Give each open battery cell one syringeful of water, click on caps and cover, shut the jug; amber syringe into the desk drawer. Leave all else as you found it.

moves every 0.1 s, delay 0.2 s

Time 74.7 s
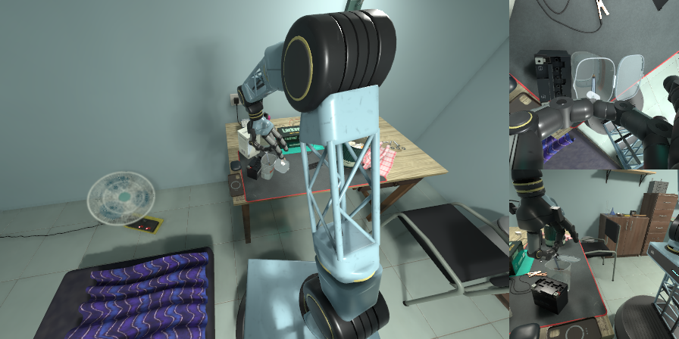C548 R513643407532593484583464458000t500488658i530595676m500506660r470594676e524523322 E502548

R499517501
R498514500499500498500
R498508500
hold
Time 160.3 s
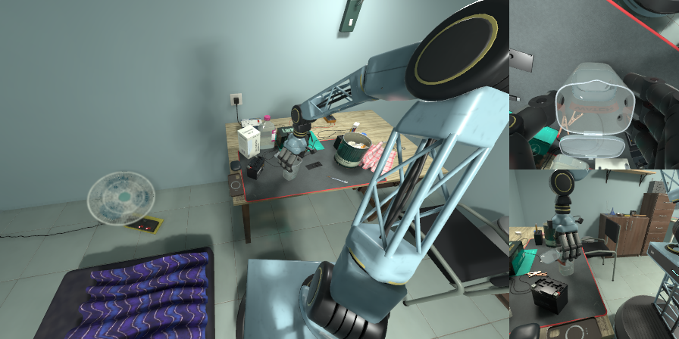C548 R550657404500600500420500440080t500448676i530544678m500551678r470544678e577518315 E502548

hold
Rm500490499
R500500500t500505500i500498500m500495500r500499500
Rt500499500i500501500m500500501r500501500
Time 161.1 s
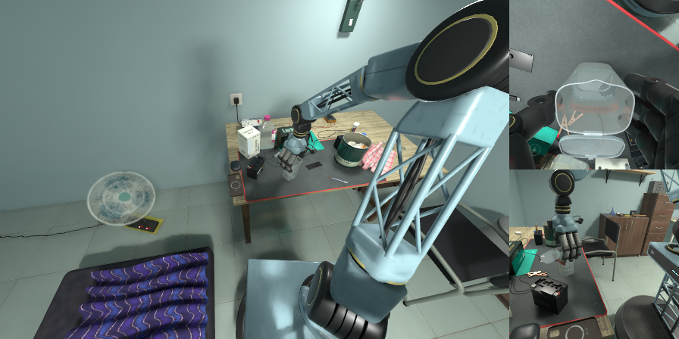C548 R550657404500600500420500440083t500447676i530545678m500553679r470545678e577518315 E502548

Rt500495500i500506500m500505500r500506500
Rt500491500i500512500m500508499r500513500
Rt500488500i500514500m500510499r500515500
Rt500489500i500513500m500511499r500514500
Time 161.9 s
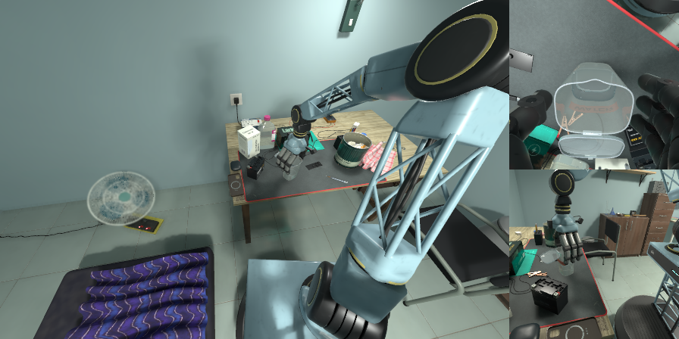C548 R550657404500600500420500440110t500433676i530564678m500567678r470564678e577518315 E502548

hold
hold
hold
Ri500501500r500501500
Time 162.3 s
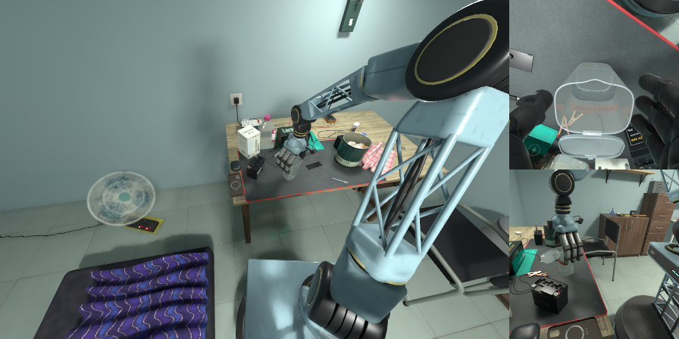C548 R550657404500600500420500440108t500434676i530564678m500565678r470564678e577518315 E502548

Rt500495501i500510500m500504501r500511500
Rt500490503i500529496m500513502r500531496
Rt500481502i500541490m500520501r500544489
Rt500479499i500548479m500519499r500540485
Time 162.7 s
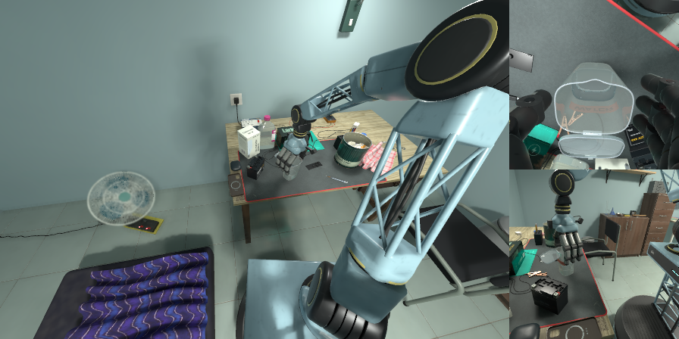C548 R550657404500600500420500440119t500429677i530576678m500571679r470578678e577518315 E502548

Rr500526486
Rm500505499r500513490
Rr500509493
hold
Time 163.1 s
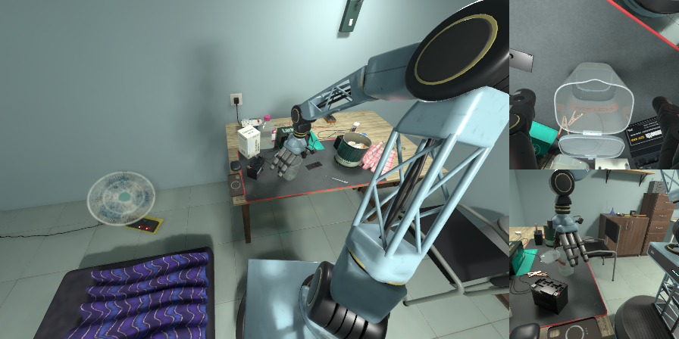C548 R550657404500600500420500440152t500409677i530623658m500590678r470619662e577518315 E502548

R500497500t500501499m500498500
R500487500t500505500m500494500e489493491
R500474500t500508500m500491500e485489485
R499464499t500510500m500490500
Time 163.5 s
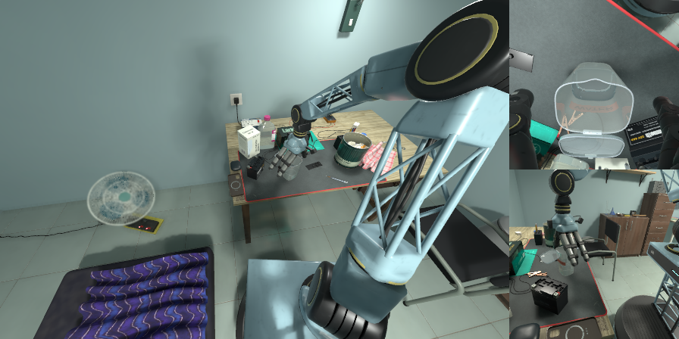C548 R550656404500600500420500440152t500410676i530624657m500587678r470625657e575517314 E502548

R501462499t500510500m500490500
R505462498t500509500m500490500
R510463495t500507499m500490499e487488477
R519468491499502500500t500506499m500490500e487488476
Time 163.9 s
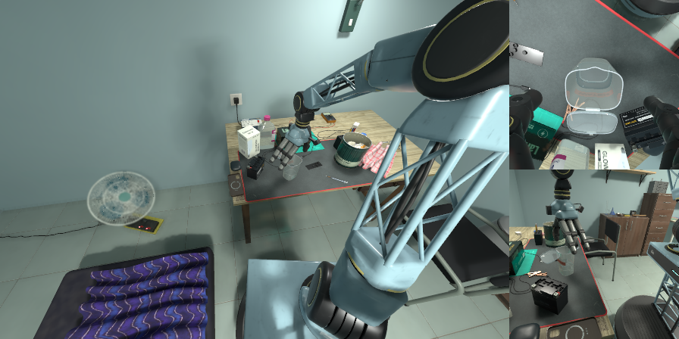C548 R550641404500600501420500440129t500422677i530624657m500574678r470625657e571512306 E502548

R525472490500504500500t500506499m500489500e488490477
R531477490500505500500t500507500m500489500e491492479
R533478491499506501500t500508500m500489500
R534479493499507501500t500509500m500489500
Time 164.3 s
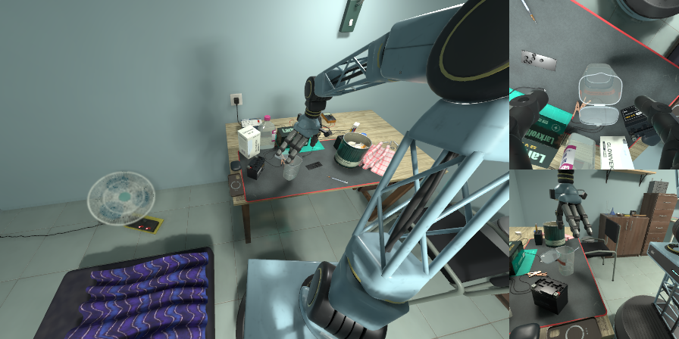C548 R559629400500600501417500444108t500429676i530624657m500561678r470625657e566508296 E502548

R536481497499508500500t500509500m500489500e497497491
R536483501499509500500t500509500m500489494e498499498
R534485507499510500500t500509500m500488489
R534490515499511500500t500509500m500489485
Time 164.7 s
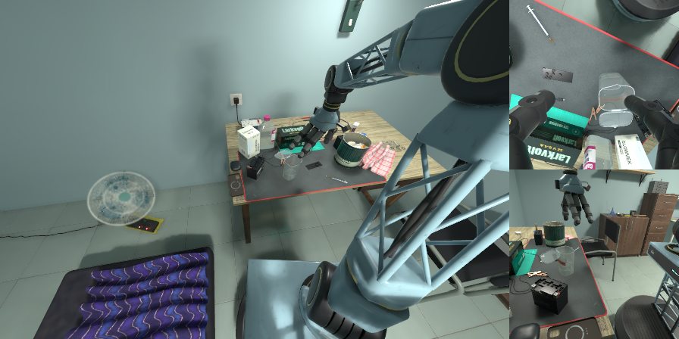C548 R574621398498600500412498453084t500439676i530624657m500546677r470625657e566507292 E502548

R530496522500511500500t500509500m500490488
R523504530500511500500t500509497m500491493
R518510532500510500500t500510491m500491497
R511517534500509500500t500511487m500490499
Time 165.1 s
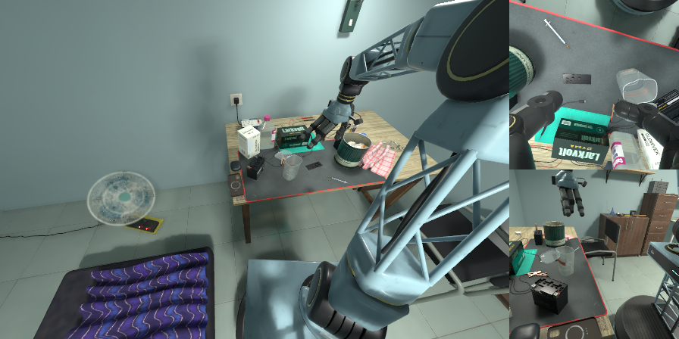C548 R586619406498600499406497467059t500449676i530624657m500532661r470625657e571510299 E502548

R506522533500507500500t500511485m500489500
R501526531500506500500t500510489m500495500
R499529528501505500500t500509494m500496500
R497531524501505500500t500507499m500498500
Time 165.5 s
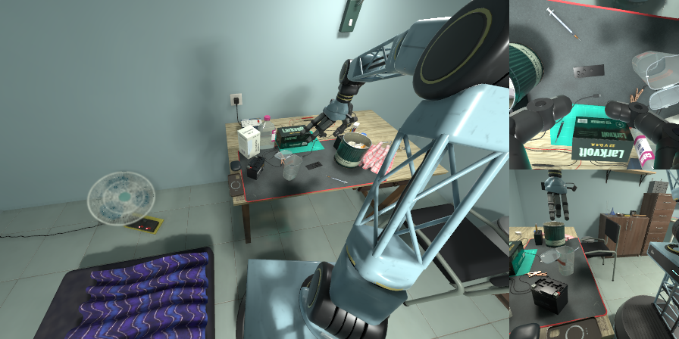C548 R589627420497600498403497478033t500464659i530624657m500521660r470625657e576517313 E502548

R497533521501504500500t500506501
R497535519501503500500t500505501
R497537515501502500500t500506500
R497538511t500505500
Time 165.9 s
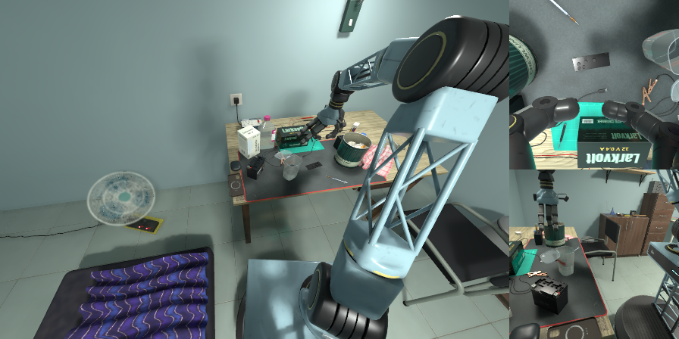C548 R588640429496600499401496484024t500472658i530624657m500519660r470625657e578524324 E502548

R498539508t500505500
R499539506t500500499m500499500
R499539504t500501499i500498502m500495498r500498502
R499539502t500501500i500501500m500499500r500499500
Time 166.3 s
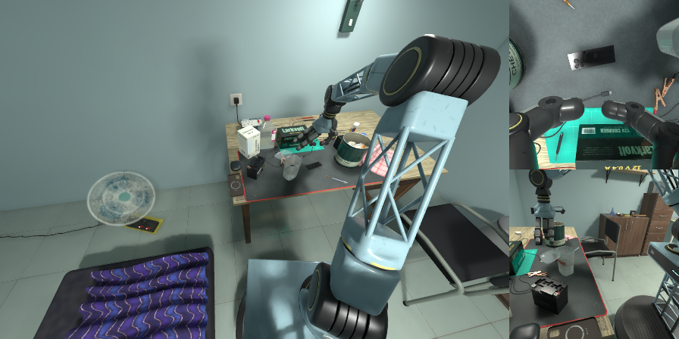C548 R587656433496600499401496485019t500477658i530624657m500519660r470625657e580530332 E502548

R499537501t500501500m500499500
R500532500t500502500m500502501r500502498
R500523500t500502500
R500512500r500505496
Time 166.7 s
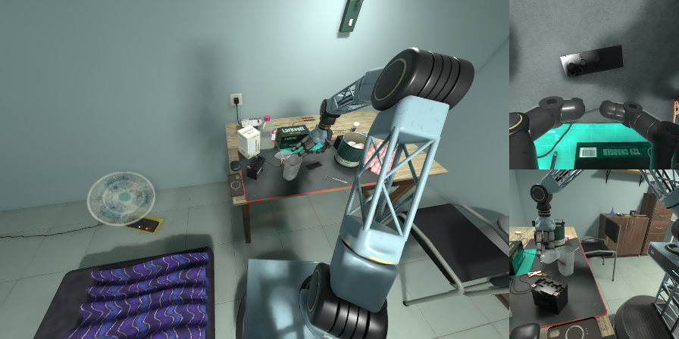C548 R587671433496600499401496485016t500477658i530624658m500517660r470620661e582536339 E502548

Rm500501500r500504496
Rr500502498
hold
hold
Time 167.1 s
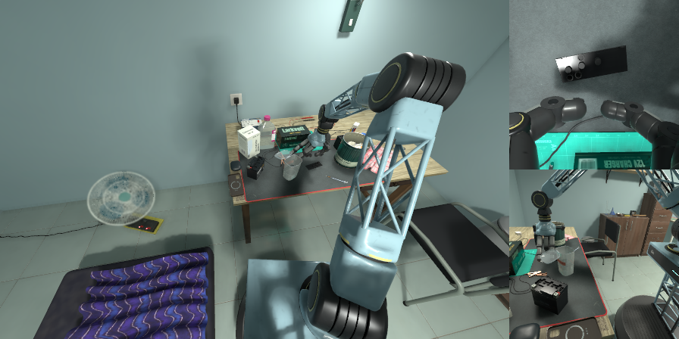C548 R587674434496600500401496485016t500479658i530624658m500518660r470625657e582537340 E502548

R500496498500504500500
R500490496500509500500t500502499i500499500m500497498r500498502
R500488492500516500500t500502500i500501499m500498500r500499500
R501492488500522500500t500501500m500499500r500499501
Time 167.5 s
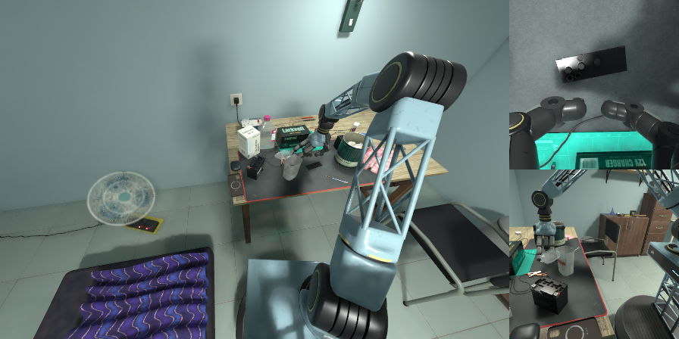C548 R587673433496600500401496490015t500479658i530623659m500518660r470625657e581536339 E502548

R501499483500528500500t500503499i500501499m500496499r500496503
R501504481500532500500t500501500i500503497m500499500r500501499
R500509482500531500500i500502498m500498500r500501500
R501513485499527500500i500505496m500501501r500503498
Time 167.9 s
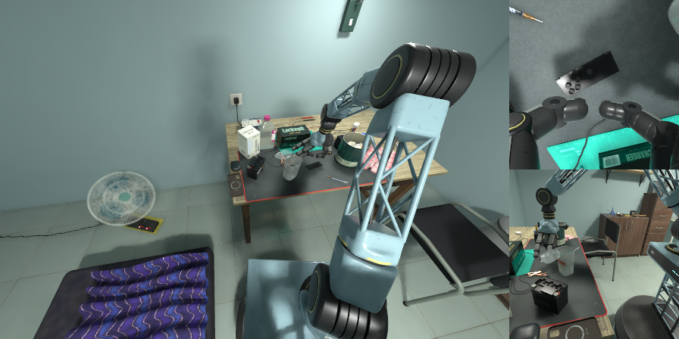C548 R587671427497600501404496527010t500481657i530621660m500515659r470622659e577531335 E502548

R500515488500520500500
R500516492500512500500i500503497
R500512495500506500500
hold
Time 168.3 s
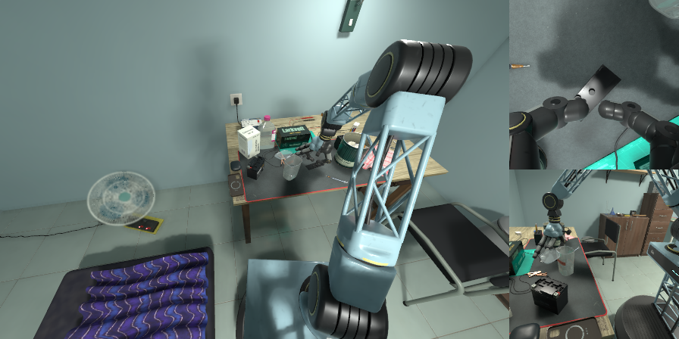C548 R587677422497600502417496555011t500481658i530625657m500515660r470625657e574531335 E502548

R500501500
hold
hold
R500504500
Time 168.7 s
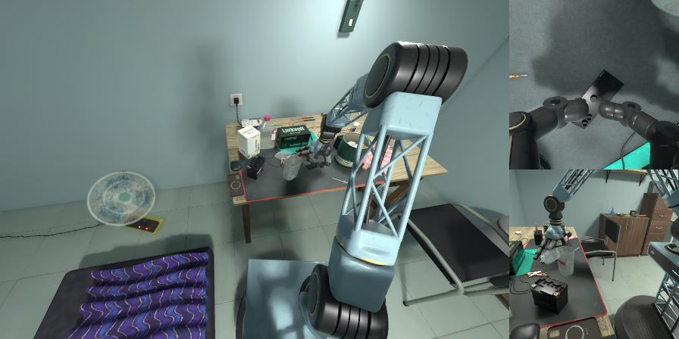C548 R587679421497600502418497557011t500481658i530625657m500515660r470625657e574531336 E502548

R500508500
R500511500
R500509500
R500506500
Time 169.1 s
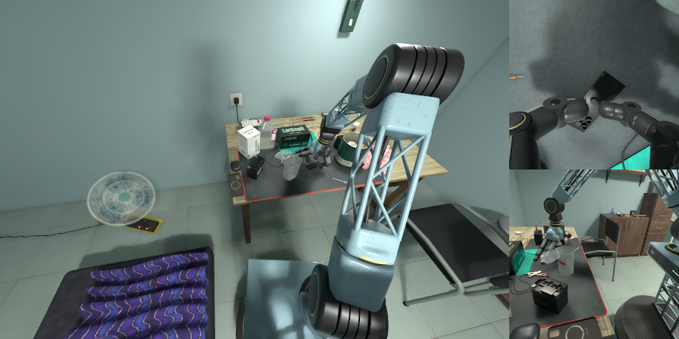C548 R587682421497600502417497556011t500481658i530625657m500515660r470625657e574533337 E502548

hold
hold
hold
R500501500
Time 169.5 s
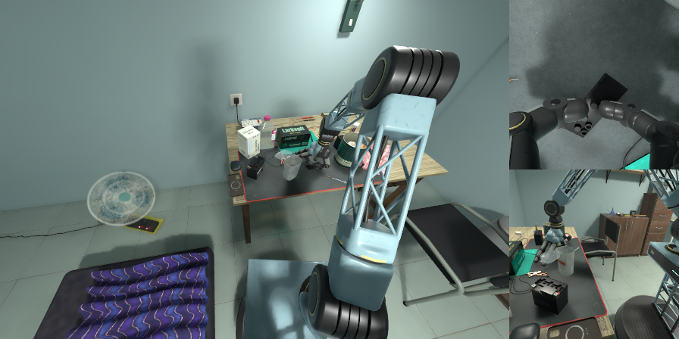C548 R587683421497600502417497556011t500481658i530625657m500515660r470625657e574533338 E502548

R500502500
R500503500
R500504500
R500504500
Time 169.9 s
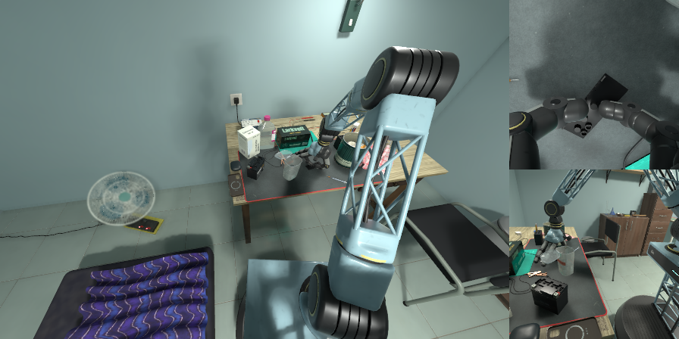C548 R587684422497600502417497556011t500481658i530625657m500515660r470625657e575534338 E502548

R500500500
Rt500500501
hold
Rt500500501
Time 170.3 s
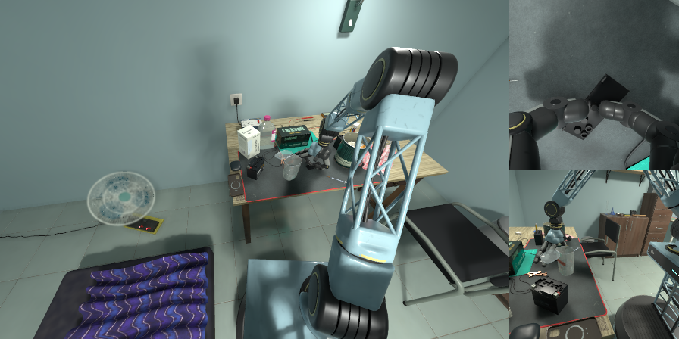C548 R587684422497600502417497556011t500482657i530625657m500515660r470625657e575534339 E502548

hold
Rt500500501
hold
R499499499504500497500t500500501
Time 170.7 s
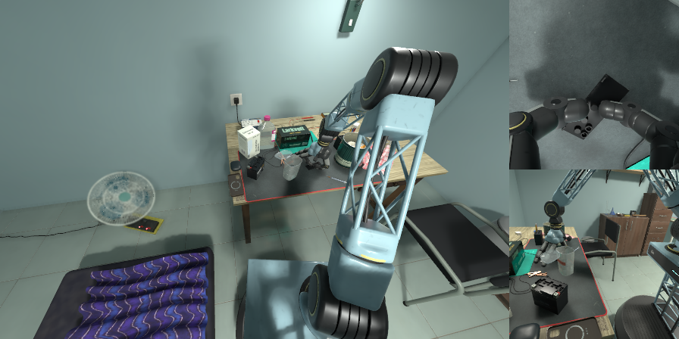C548 R587684422497600502417497556010t500482658i530625657m500515660r470625657e575534339 E502548

R499498499509501494500
R498498498512501492500
R499498498512501492500
R499498498509500494500
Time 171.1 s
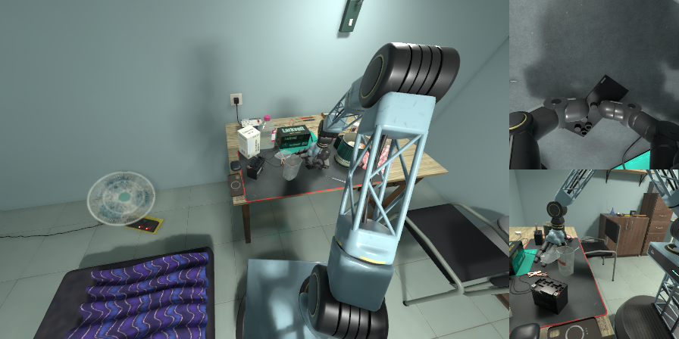C548 R587684421504599512418497557010t500482658i530625657m500515660r470625657e570530336 E502548

Rt500500499
hold
hold
hold
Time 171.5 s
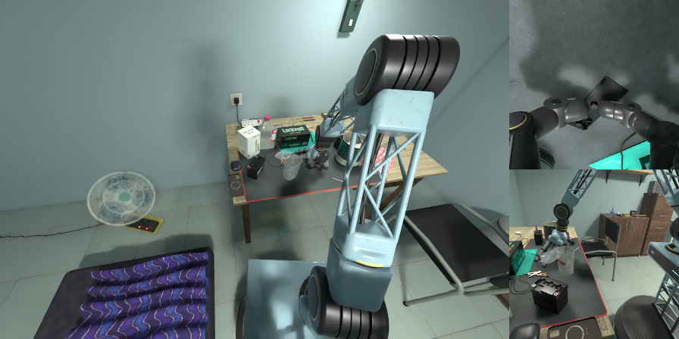C548 R587683421509598519418496557010t500482658i530625657m500515660r470625657e565528333 E502548

Rt500503500m500498500
Rt500505500m500495500
hold
Rt500504500m500495500
